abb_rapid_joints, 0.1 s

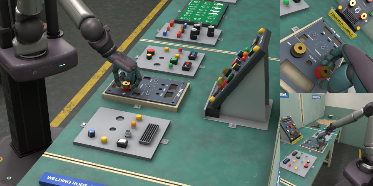R joints 1 21 14 105 35 29 -66, 522 167 49, -1 -1 -100, 66 75 -1, 34, tips 15 22 124, 24 71 125, 6 71 125, -10 40 66, -22 39 59. Torso joints 520. Base. Camera 1744 -600 870, -71 48 -51, 56 83 0
MoveAbsJ [1.0,20.9,13.8,105.4,35.5,29.4,-65.7], vmax, fine, tool0;
g_MoveTo 33.8;
Set_thumb [14.5,22.3,124.3];
Set_index [23.6,70.7,125.3];
Set_middle [6.3,71.5,125.3];
Set_ring [-9.8,40.3,66.1];
Set_little [-21.5,39.4,59.2];
Set_torso [519.5];
Set_base [0.0,0.0,0.0];

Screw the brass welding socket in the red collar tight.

MoveAbsJ [9.5,29.9,21.3,93.3,32.2,51.9,-92.9], vmax, fine, tool0;
g_MoveTo 33.6;
Set_thumb [14.6,22.3,124.3];
Set_index [23.6,70.6,125.2];
Set_middle [6.3,71.9,125.4];
Set_ring [-9.8,39.6,65.6];
Set_little [-21.3,39.4,59.2];
Set_base [0.0,-0.1,0.0];
